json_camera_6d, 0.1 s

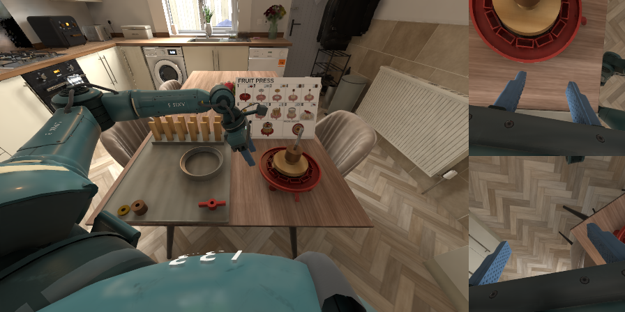R 447 97 135, 0 73 68, -90 -30 32, 110. L 58 -2 522, 44 69 57, -13 68 -72, 58. Base. Head 26 43. Camera 505, 0 -73 -68
{"right": {"position": [0.447, 0.097, 0.135], "rotation": [-0.434, 0.615, -0.659, -0.901, -0.297, 0.316], "gripper": 0.110}, "left": {"position": [0.058, -0.002, 0.522], "rotation": [0.890, -0.242, -0.387, -0.130, 0.678, -0.723], "gripper": 0.058}, "base": [0.000, 0.000, 0.000], "head": [0.449, 0.751]}

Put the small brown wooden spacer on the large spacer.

{"right": {"position": [0.447, 0.097, 0.135], "rotation": [-0.434, 0.615, -0.659, -0.901, -0.296, 0.317], "gripper": 0.110}, "left": {"position": [0.009, 0.018, 0.519], "rotation": [0.907, -0.167, -0.386, -0.182, 0.672, -0.718], "gripper": 0.058}, "base": [0.000, 0.000, 0.000], "head": [0.447, 0.750]}
